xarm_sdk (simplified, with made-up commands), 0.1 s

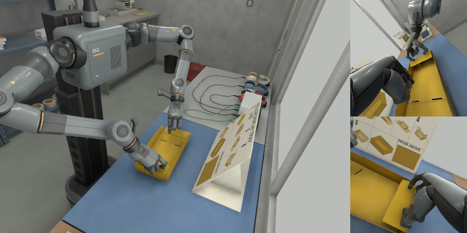R 504 -183 876, -4 28 -96, 100 7 -3, 35, tips 15 12 111, 27 83 113, 6 44 75, -13 40 67. L 482 2 925, 14 -24 -96, -45 85 -28, 0, tips 24 -44 81, 23 -46 123, 6 -44 75, -13 -40 67. Camera 829 -698 1541, -36 75 -56, 87 49 10
right.set_servo_cartesian([503.6, -183.2, 875.9, -178.5, -16.2, 93.6])
right.set_gripper_position(311)
right.move_thumb(15.5, 11.8, 110.6)
right.move_index(27.2, 83.0, 113.3)
right.move_middle(5.6, 43.8, 74.6)
right.move_ring(-13.1, 40.5, 66.6)
left.set_servo_cartesian([481.7, 2.2, 925.4, -163.5, 0.6, -151.8])
left.set_gripper_position(0)
left.move_thumb(23.9, -44.1, 80.7)
left.move_index(23.4, -46.0, 123.2)
left.move_middle(5.6, -44.1, 75.0)
left.move_ring(-13.1, -40.1, 66.6)

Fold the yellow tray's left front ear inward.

right.set_servo_cartesian([505.5, -188.9, 858.8, -178.9, -16.1, 93.5])
right.set_gripper_position(300)
right.move_thumb(10.2, 12.4, 113.6)
right.move_index(27.2, 82.0, 113.6)
right.move_middle(5.6, 43.8, 74.1)
right.move_ring(-13.2, 39.7, 66.7)
left.set_servo_cartesian([485.2, 0.4, 922.9, -163.7, 0.5, -151.9])
left.move_thumb(24.2, -43.8, 80.9)
left.move_index(23.4, -47.2, 123.4)
left.move_middle(5.6, -44.5, 75.2)
left.move_ring(-13.1, -39.9, 66.8)
